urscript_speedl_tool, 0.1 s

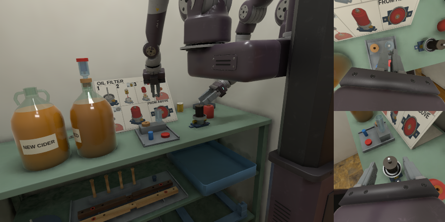R 179 224 933, -80 60 -8, -10 0 99, 70. L -61 159 858, -1 91 42, 100 0 3, 12. Base. Camera 361, -2 28 96, 100 6 0

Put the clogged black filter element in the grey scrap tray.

speedl(in_tool([-0.042, 0.005, 0.115, 0.00, 0.00, 0.00]), a=5) # right
rq_move(65) # right
speedl(in_tool([0.000, 0.000, 0.000, 0.00, 0.00, 0.00]), a=5) # left
rq_move(232) # left
set_base([0.000, 0.000, 0.00])
